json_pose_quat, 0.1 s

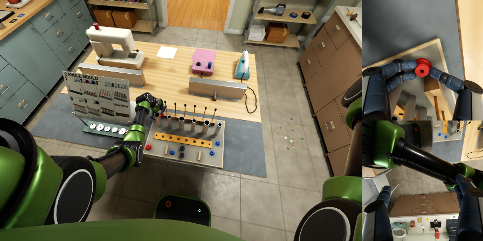R 234 -343 1587, 0 0 -100, 100 0 0, 126, tips 0 -75 146, 12 74 147, -12 74 147. L 640 258 874, -5 -6 -100, 89 -46 -2, 21, tips 0 19 129, 12 -19 130, -12 -18 131. Base. Head 10 59. Camera 102 11 1769, 51 9 -86, 18 -98 0
{"right": {"position": [0.234, -0.343, 1.587], "rotation": [0.001, -0.707, -0.707, 0.002], "gripper": 0.126, "thumb": [0.000, -0.075, 0.146], "index": [0.012, 0.074, 0.147], "middle": [-0.012, 0.074, 0.147]}, "left": {"position": [0.640, 0.258, 0.874], "rotation": [0.012, 0.854, 0.519, -0.036], "gripper": 0.021, "thumb": [0.000, 0.019, 0.129], "index": [0.012, -0.019, 0.130], "middle": [-0.012, -0.018, 0.131]}, "base": [0.000, 0.000, 0.000], "head": [0.182, 1.026]}

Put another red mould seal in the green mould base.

{"left": {"position": [0.635, 0.265, 0.893], "gripper": 0.006, "thumb": [0.000, 0.014, 0.126], "index": [0.012, -0.015, 0.128], "middle": [-0.012, -0.013, 0.128]}}
